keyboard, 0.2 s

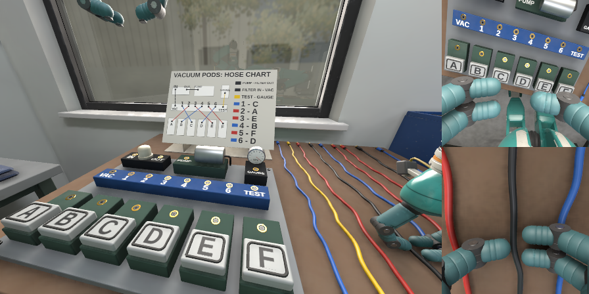R 312 252 157, 1 100 -1, 98 -1 -22, 9, tips 0 -13 128, 12 14 130, -12 13 130. L -130 -80 260, 1 100 -1, 100 -1 2, 25, tips 0 22 129, 12 -21 131, -12 -21 131. Base. Head 0 23. Camera 251, 0 39 92, 100 0 0

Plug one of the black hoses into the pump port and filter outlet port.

R> x5 thumb 0 2 0 index 0 -2 0 middle 0 -2 0 L> x1
